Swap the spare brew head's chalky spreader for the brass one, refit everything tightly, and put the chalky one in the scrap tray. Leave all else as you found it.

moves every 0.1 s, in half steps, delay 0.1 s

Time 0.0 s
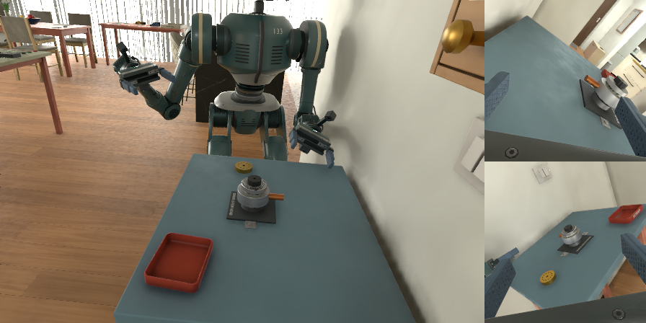C527 R444559471565507424425518437110e430605563 L558594441487508401409459509110e577612565

hold
R500494500 L500494500
R500480500e500482500 L500480500e500482500
R500464500e500464500 L500464500e500464500
R500454500e498456498 L500452500e500456500
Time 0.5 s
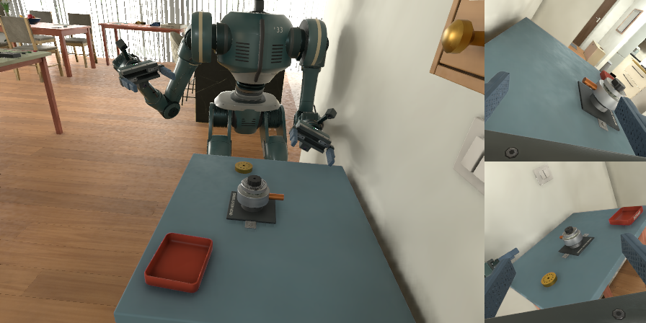C527 R444555471565507424425518437110e429603563 L558591441487508401409459509110e577610565

R500450500e495456497 L500450500e502458498
R500452500e498456498 L500454500e502458498
R500462500e505460503 L500464500e500458502
R500480500e509468507 L500480500e499464506
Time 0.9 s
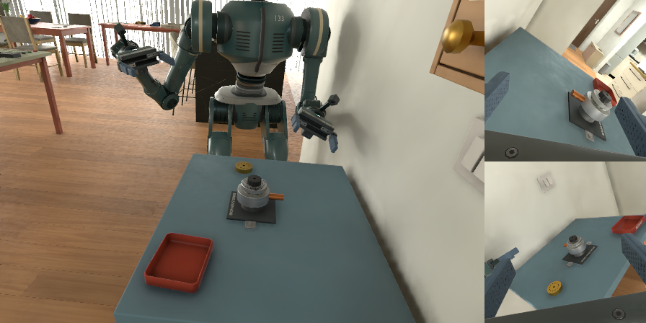C527 R444545471565507424425518437110e429594562 L558580441487508401409459509110e577601565

hold
hold
hold
hold
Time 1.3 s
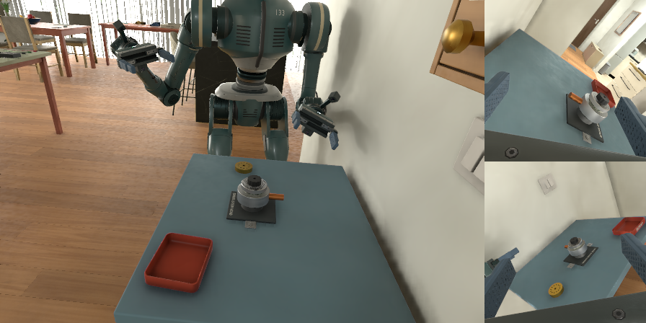C527 R444544471565507424425518437110e430590563 L558579441487508401409459509110e577597565

hold
B500499501
B502495504
B504489509
B506482515
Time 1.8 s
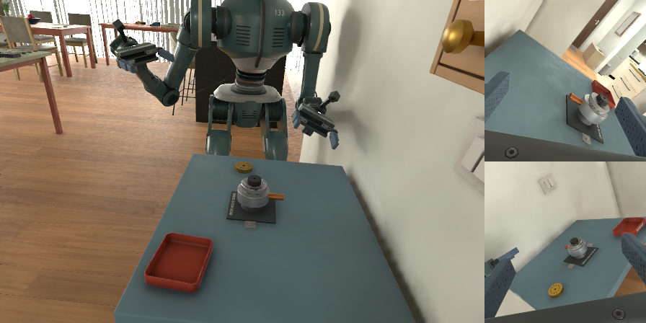C527 R444544470566507425425518436110e429590562 L558579441488508401409459508110e576597565

B508477519
B510473522
B511470525
B513467528
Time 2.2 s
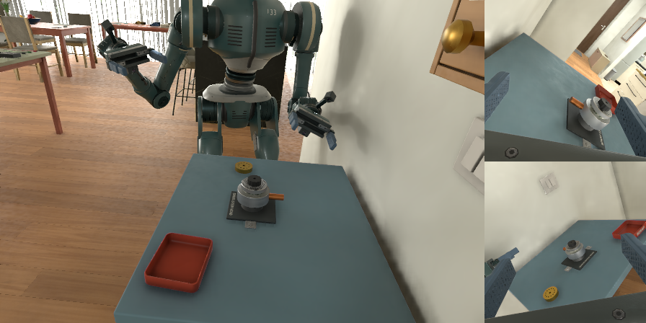C527 R441544461570507429429518432110e421590554 L556579438493508401409459503110e568597564

B513465530
B513464530
B513464530
B513466529
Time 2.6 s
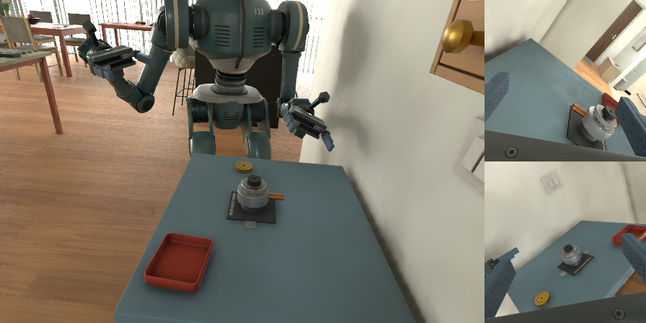C527 R437544447576507435435518426110e410590538 L554579435502508400409459495110e555597561

B512468528
B511471525
B509475521
B507480516
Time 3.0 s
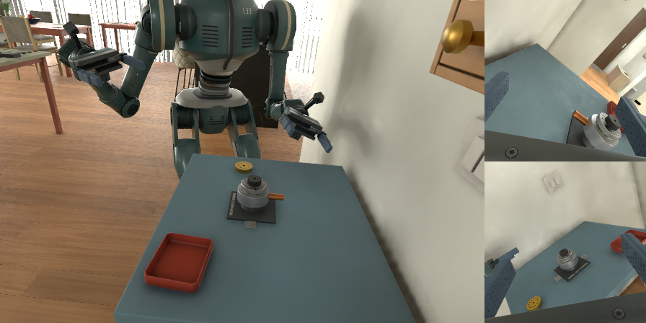C527 R435544434581507442442518421110e400590522 L552579432510508401410459487110e543597557

B505485512
B503491508
hold
B501499501
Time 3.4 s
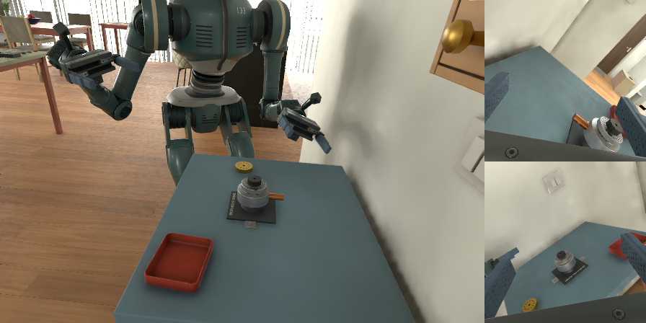C527 R434544429583507444444518419110e396590514 L552579430513508401410459484110e537597555

hold
B501498502
B501497503
B501495504
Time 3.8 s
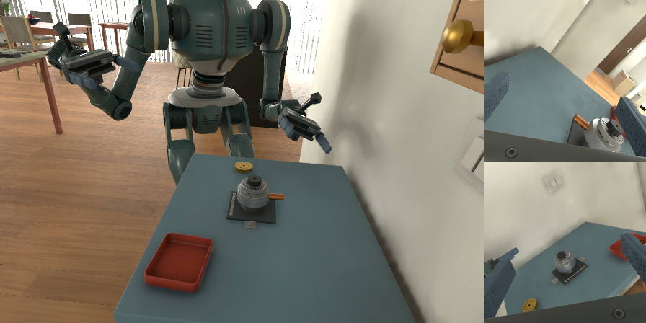C527 R434544428583507445444518419110e396590514 L552579430514508401410459484110e537597555

B502495504
B502494504
B502494505
B502493506
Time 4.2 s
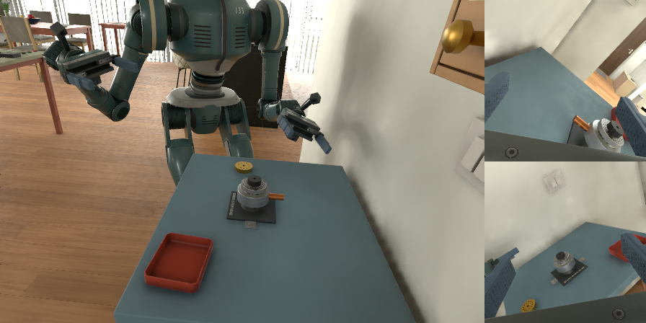C527 R434544426584507446445518418110e394590511 L552579429515508401410459483110e535597554

B503492507
B503491507
B503491507
B503491507
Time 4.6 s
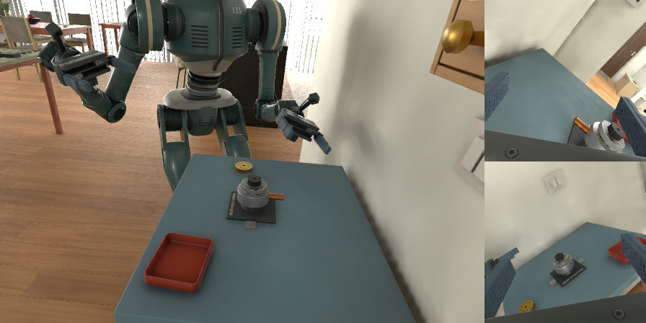C527 R434544423585507447447518417110e392590507 L551579429517508402411459481110e532597553

B503491508
B504490508
B504490508
B504490509
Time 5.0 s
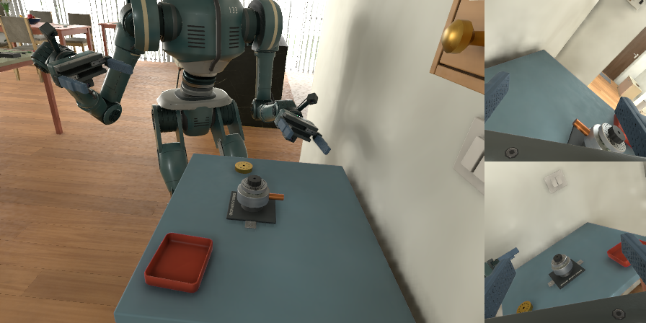C527 R433544419586507449449518416110e390590503 L551579427519508402411459479110e529597551

B503490509
B503490509
B503490508
B504490508
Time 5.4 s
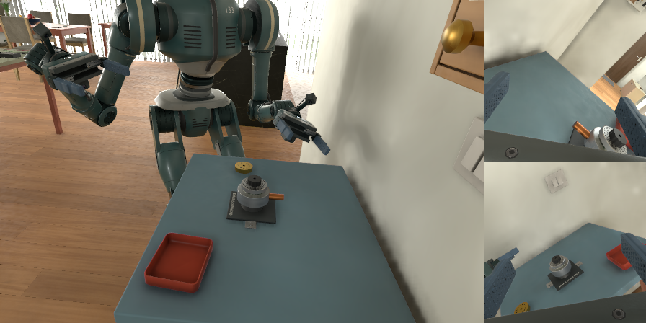C527 R433544415587507452451518415110e388590497 L550579427522508403412459477110e525597550

B504490508
B503490508
B503491508
B503492507
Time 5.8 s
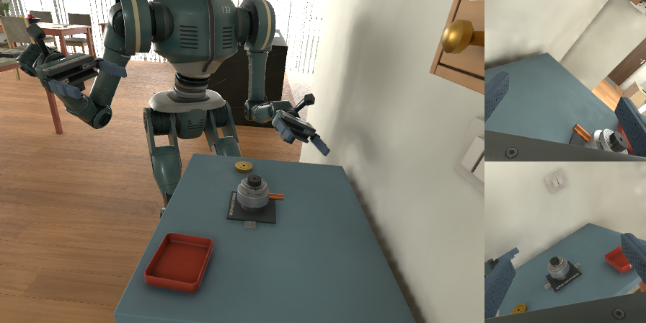C527 R433544411588507454453518413110e386590492 L550579425524508403412459475110e522597548

B503492507
B503492506
B502493506
B502494505
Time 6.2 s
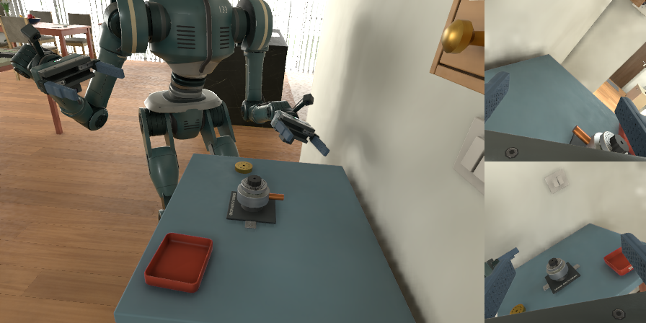C527 R433544408589507456455518412110e384590488 L550579424526508404413459473110e519597546

B502495504
B502496504
B501497503
B501497502
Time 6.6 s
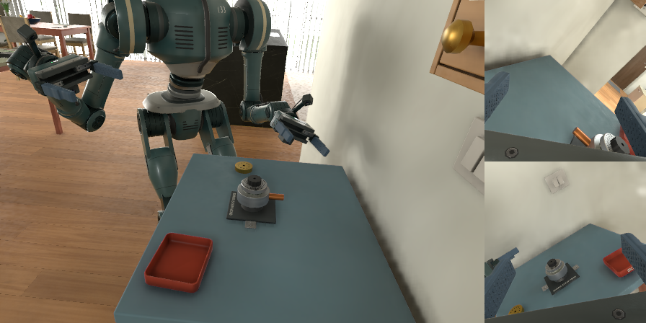C527 R433544406590507457456518412110e383590485 L550579424527508404413459472110e517597545

B501498501
hold
hold
hold
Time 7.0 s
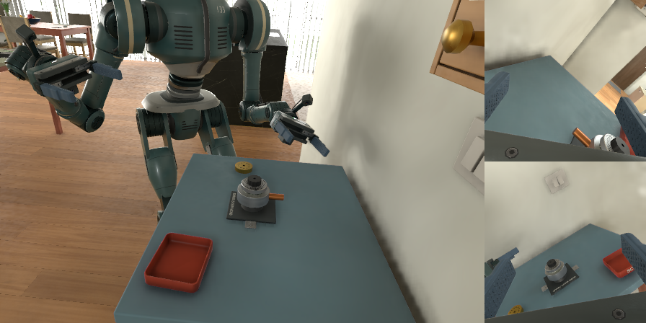C527 R433544405590507457456518412110e383590484 L550579423528508404413459472110e517597545

hold
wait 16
B499497502
B498492507
B496487512
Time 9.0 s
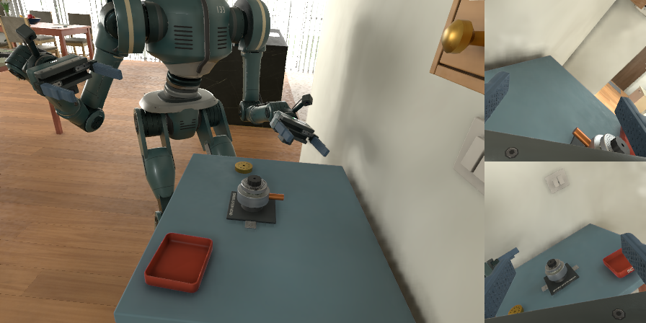C527 R433544405590507457457518412110e383590484 L550579424528508404414459471110e516597545

B495481516
B493476520
B492472523
B492469526
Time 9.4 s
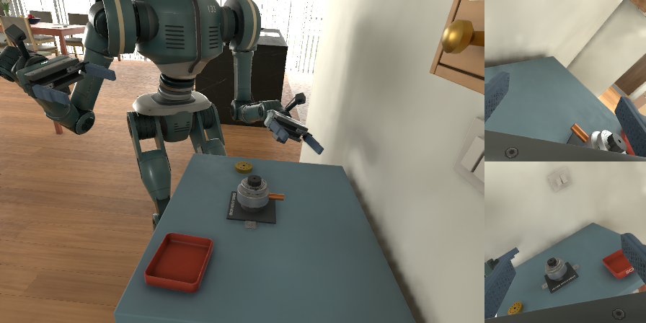C527 R431544401592507462461518409110e377590478 L546579426533508406415459467110e508597546

B491467529
B491464531
B490463531
B490462532
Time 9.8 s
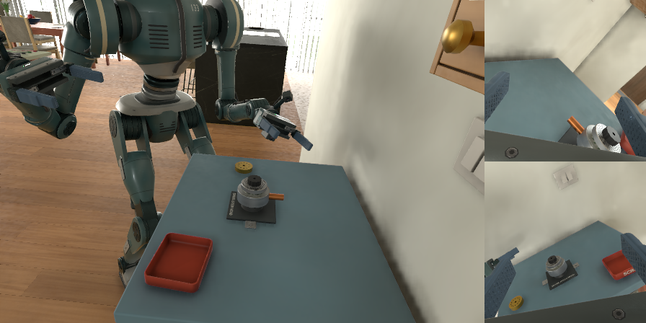C527 R428544396595507470469518406110e368590468 L540579430541508409418459460110e493597546

B491464531
B491466529
B492469527
B492472525
